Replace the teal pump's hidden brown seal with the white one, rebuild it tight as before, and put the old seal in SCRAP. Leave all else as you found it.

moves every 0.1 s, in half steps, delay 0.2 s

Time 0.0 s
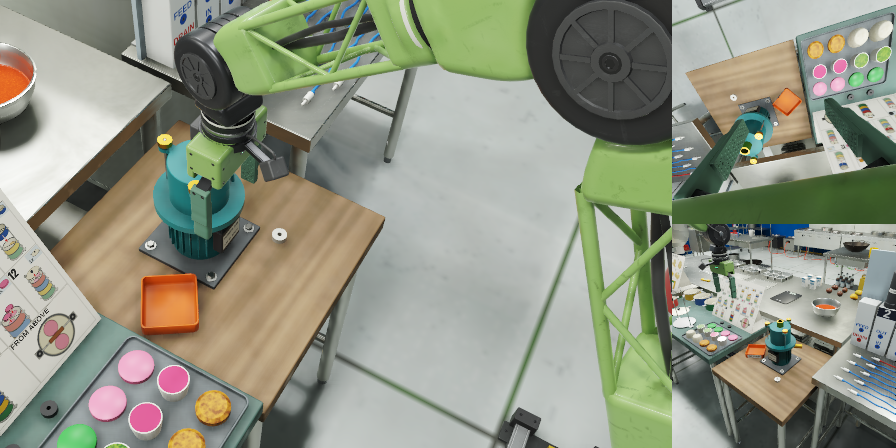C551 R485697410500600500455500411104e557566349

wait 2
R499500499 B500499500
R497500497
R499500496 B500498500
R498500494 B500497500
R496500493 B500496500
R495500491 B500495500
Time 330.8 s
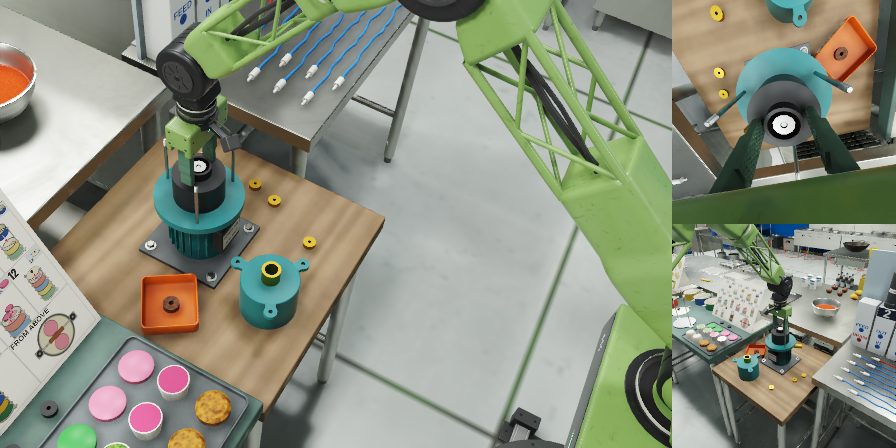C551 R468747468500600500455500410055e544604430

R524438476500498500500
R538458461
R551486449499498499500
R562508440499496499500
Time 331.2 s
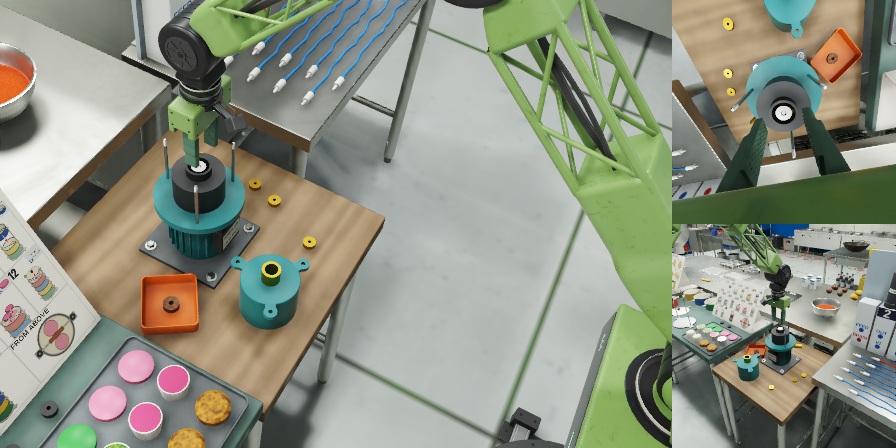C551 R472734464500600500457500410046e552594425

R565528437
R563542439500498500500
R559552443500498500500
R556558445
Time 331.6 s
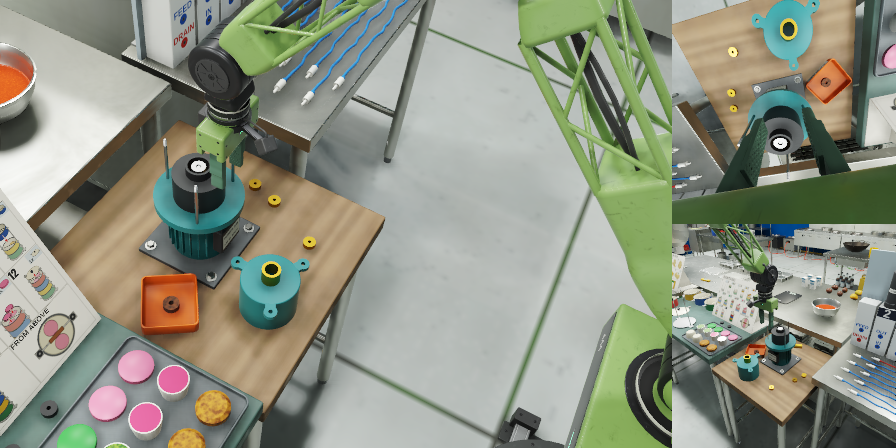C551 R485737451500600500459500409046e556588418

R551564449500498500500
R547572453499496499500
R539572463
R529570472500498500500
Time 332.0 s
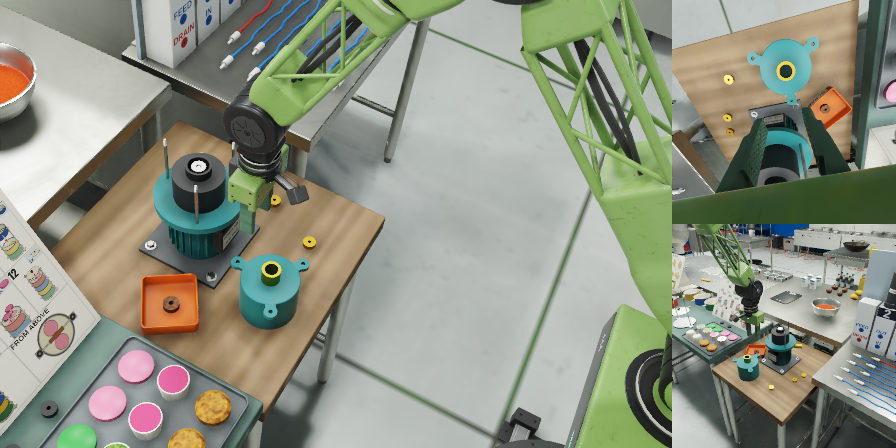C551 R497751439499600500460500408046e552590416

R517558483500498500500
R509540492500498500500
R503526497500498500500
R501514499
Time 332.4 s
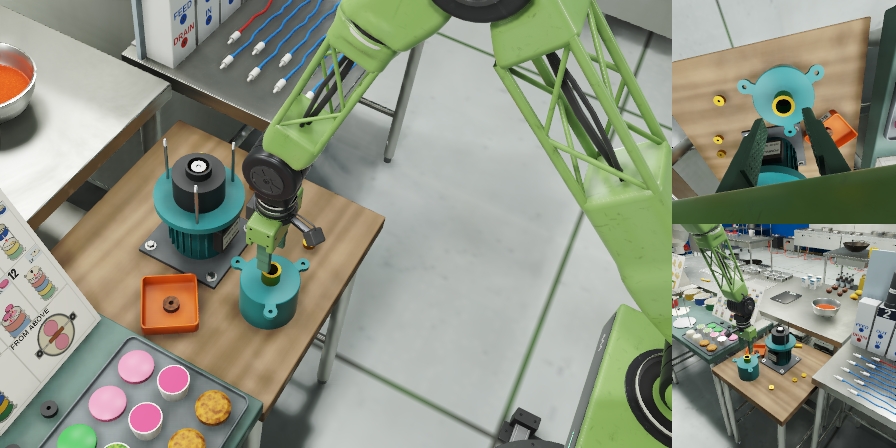C551 R503765434500600500462500408046e546596417

R500508500
hold
hold
hold
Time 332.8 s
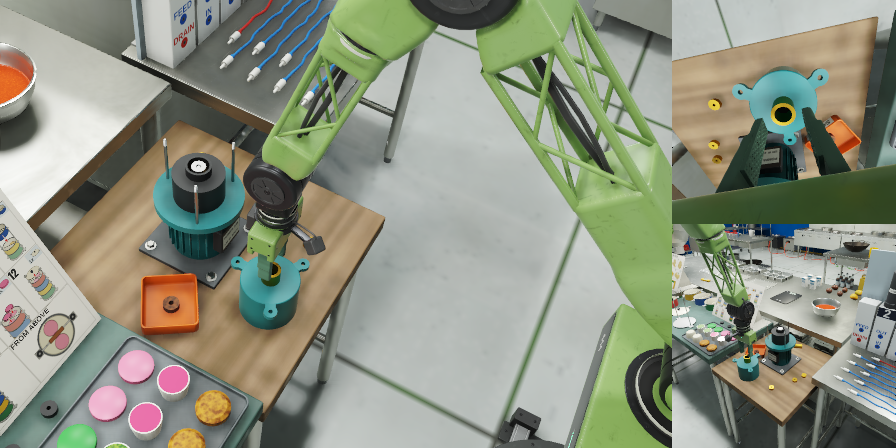C551 R503768434500600500462500407046e544598417

R500518500
R500536500
R499542501
R500534500500498500500
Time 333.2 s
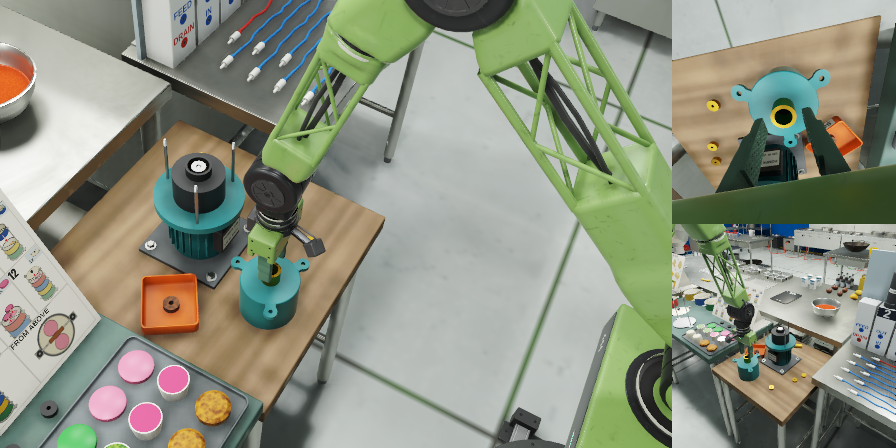C551 R503772434500600500462500407046e542601418

R500524500
R500514500
hold
R500502500
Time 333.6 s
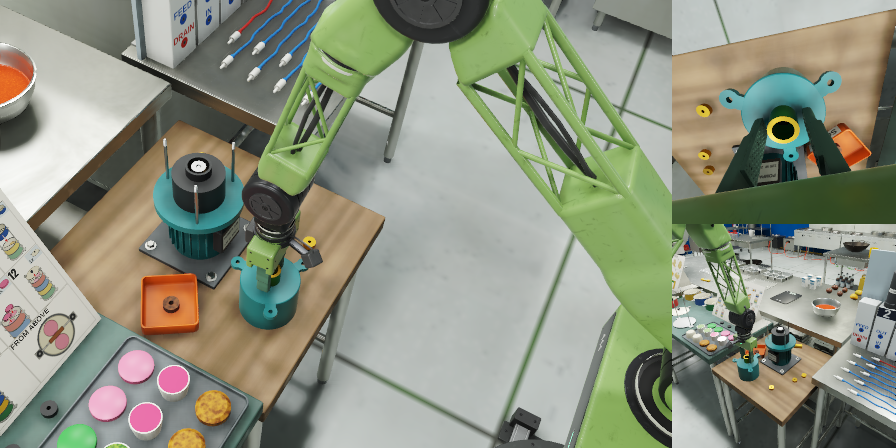C551 R503777434500600500463500407046e538605420

R500502500500500500460
R500500500500500500460
R500500500500500500460
R500500500500500500466
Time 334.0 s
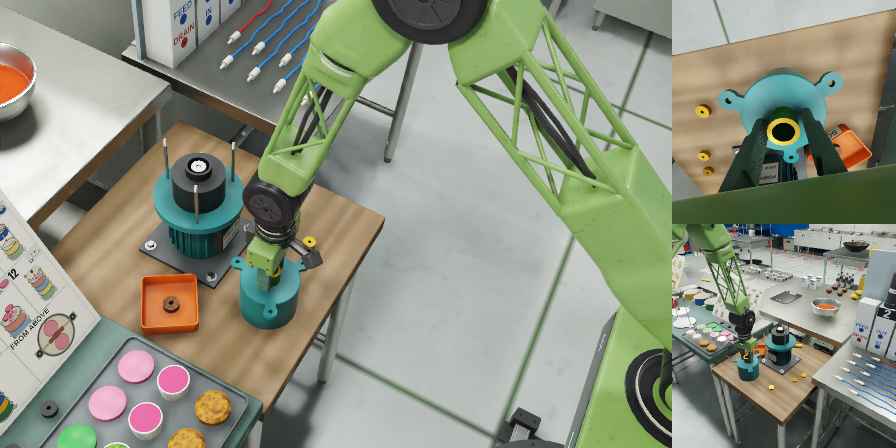C551 R503778434500600500463500407034e538605420

hold
hold
hold
hold
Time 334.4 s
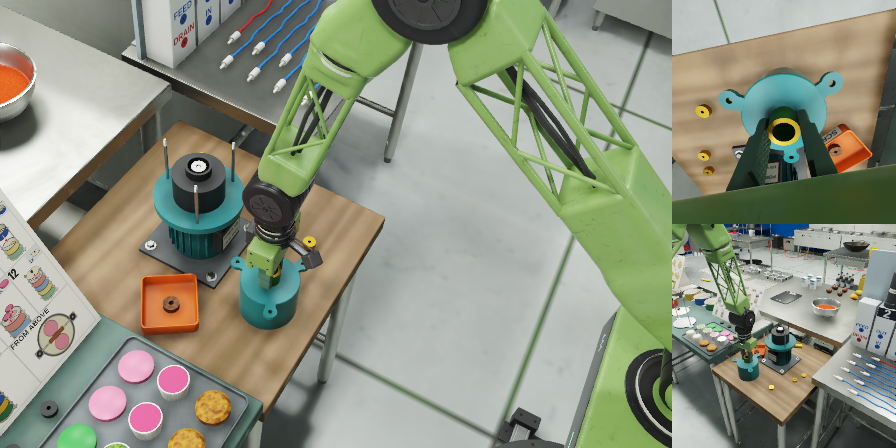C551 R503778434500600500463500407034e538605420

R500488500
R500472500
R500440500
R499408501
R496394504
R493392507
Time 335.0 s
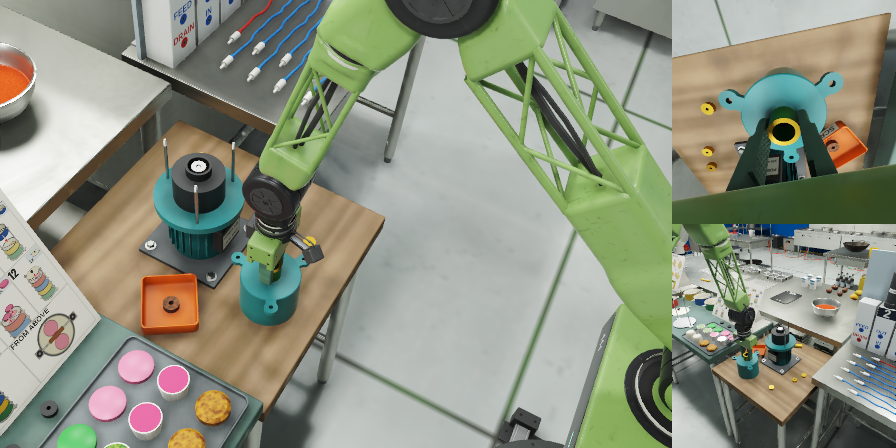C551 R503769434500600500463500407034e545597417

R488392511
R486392515
R482396519
R475398523
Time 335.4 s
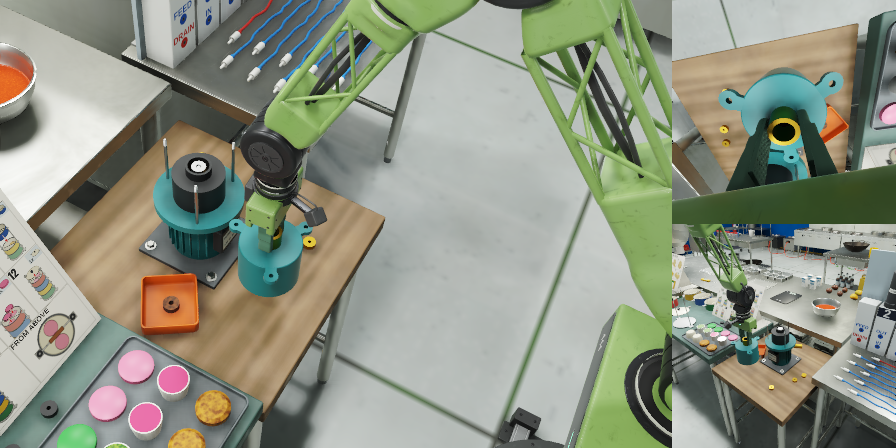C551 R501746436500600500463500407034e560583412

R470400529
R462406536
R453416544
R444428552
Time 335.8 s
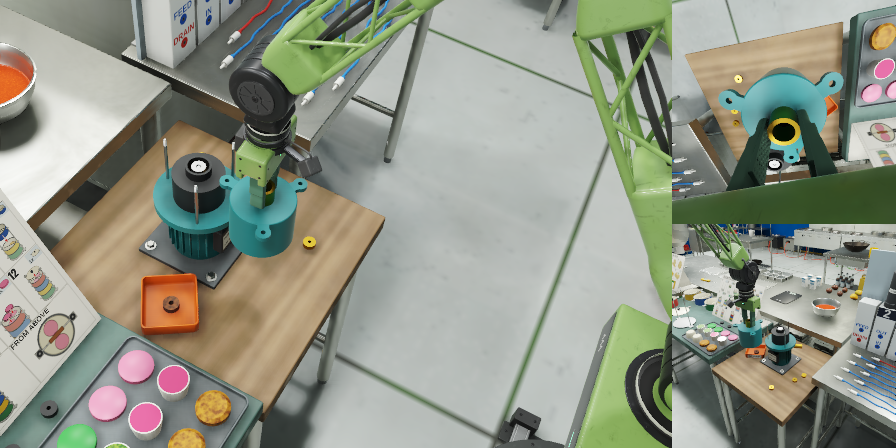C551 R495724441500600500463500407034e569576411

R437444561
R432462568
R429486571
R429506568
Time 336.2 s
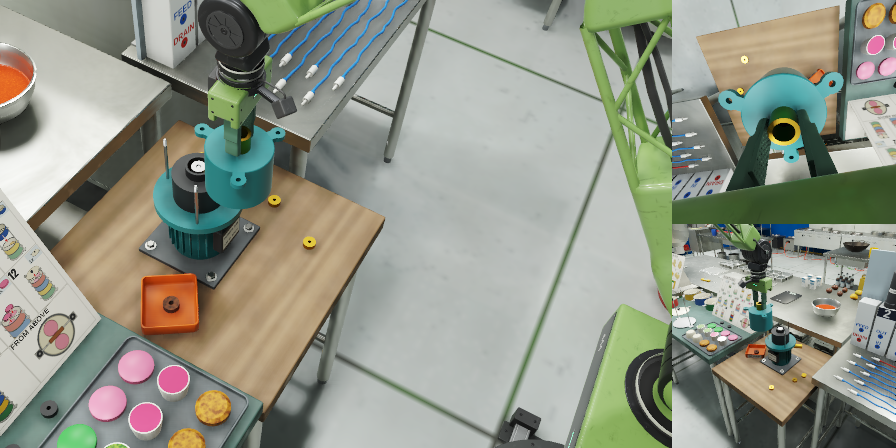C551 R483709454500600500463500407034e566579416

R443526553
R462540536
R483548517
R496552504
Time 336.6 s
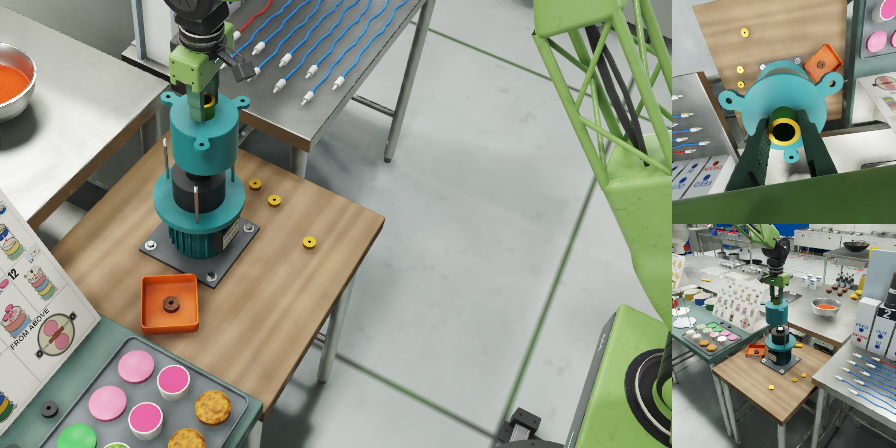C551 R469713467500600500463500407034e556590424

R501546499
R501530499
R501518499
R501510499
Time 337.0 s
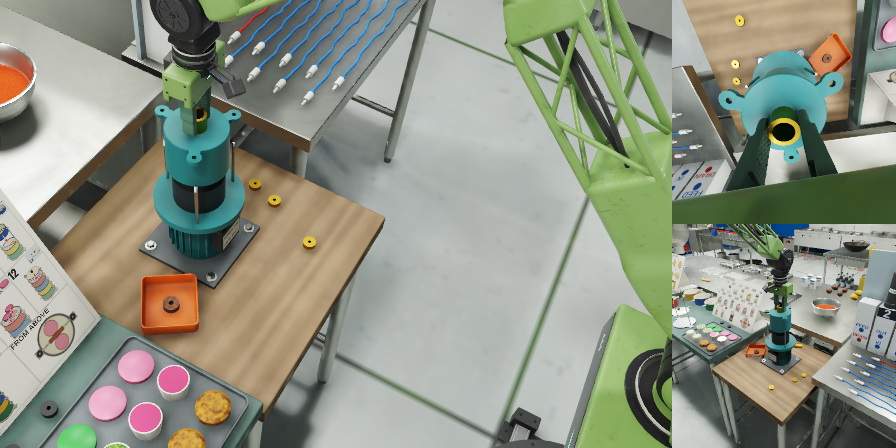C551 R468724468500600500463500407034e552594426

hold
hold
hold
R500498500
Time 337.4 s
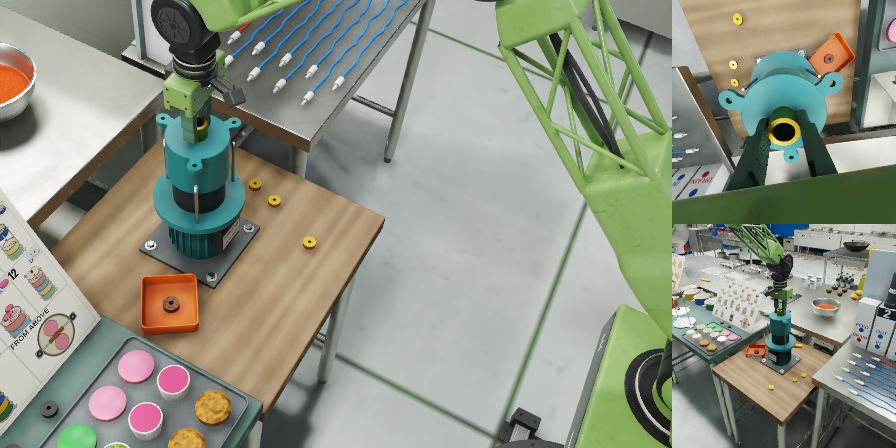C551 R468726468500600500463500407034e551595426

R500502500
R501508499
R501512499
R500512500
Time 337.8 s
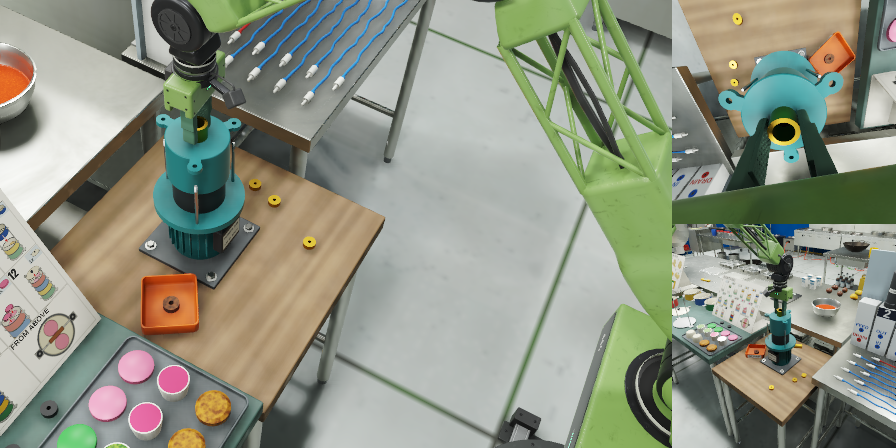C551 R468728468500600500463500407034e551595426

R500512500
R500508500
R500502500
hold
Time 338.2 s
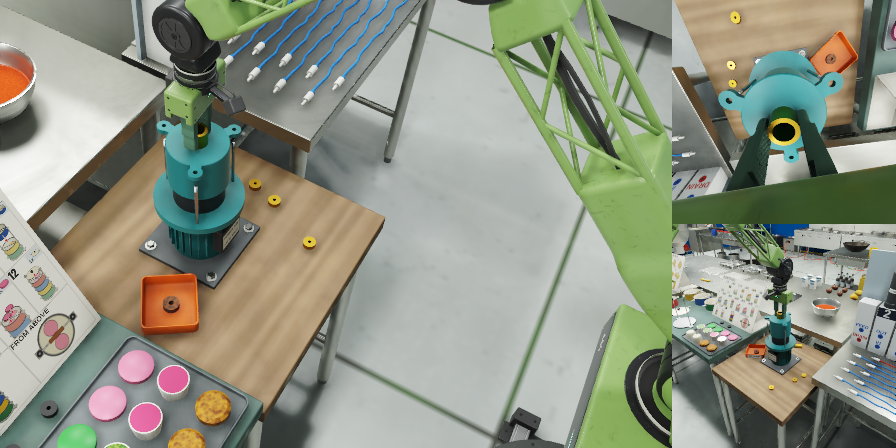C551 R468731468500600500463500407034e550597427

hold
R501500499
R500504500
R500512500
R500520500
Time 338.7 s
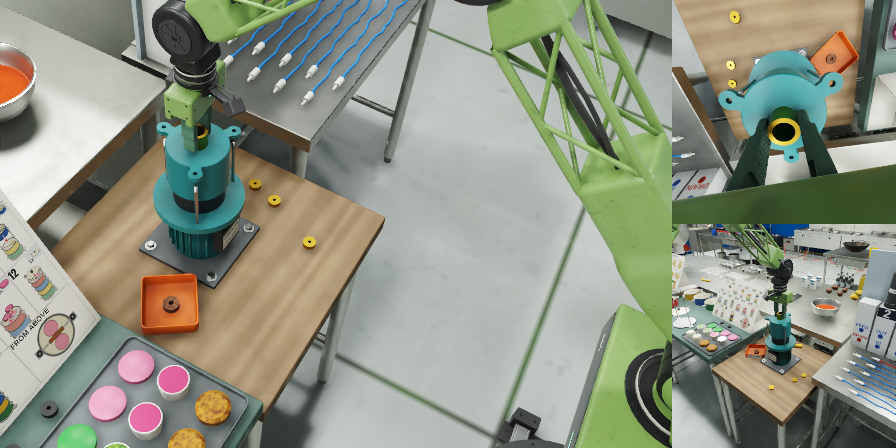C551 R468732468500600500463500407034e549597427

R501526499
R500530500
R500528500
R500524500
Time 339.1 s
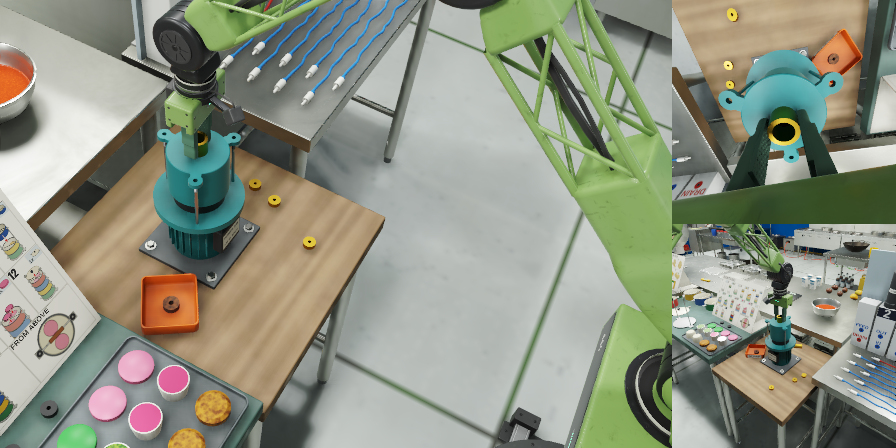C551 R468737468500600500463500407034e547600428

R501514499
R500504500
R500500500
hold
